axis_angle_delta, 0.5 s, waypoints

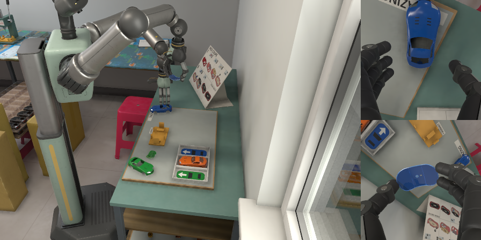R 519 -106 378, -4 8 -100, -57 82 8, 56, tips 0 -42 145, 23 29 146, 0 32 146, -23 91 139. L 510 174 97, -1 -3 -100, 10 99 -3, 86, tips 0 53 145, 23 -51 146, 0 -51 146, -23 -51 146. Base. Camera 223 -1397 995, 20 81 -55, 97 -23 2

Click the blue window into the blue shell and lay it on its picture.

right position: -1.6 -0.4 7.6; rotation: 0.02 0.02 -1.00 50.7; gripper: 4.1; thumb: 0.0 0.4 0.0; index: 0.0 -0.3 -0.1; middle: 0.0 -0.3 -0.1; ring: 0.0 0.4 -0.3
left position: 0.0 0.0 0.1; gripper: 8.6; thumb: 0.0 0.0 0.0; index: 0.0 0.0 0.0; middle: 0.0 0.0 0.0; ring: 0.0 -0.1 0.0
base: 0.0 0.0 0.0
